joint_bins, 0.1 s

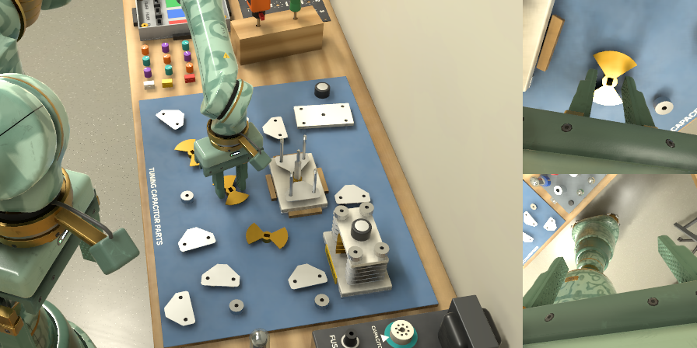R joints 137 47 -102 106 -101 127 -166, 385 -221 1308, 0 0 -100, 0 -100 0, 110. L joints 70 66 -100 117 87 -79 35, 346 310 887, 0 0 -100, -71 -71 0, 31. Torso joints 408. Base. Camera 663 -512 1864, -20 65 -73, 95 30 0

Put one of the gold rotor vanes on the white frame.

128 128 128 128 128 128 128 255 128 128 128 128 128 128 128 0 128 128 128 128
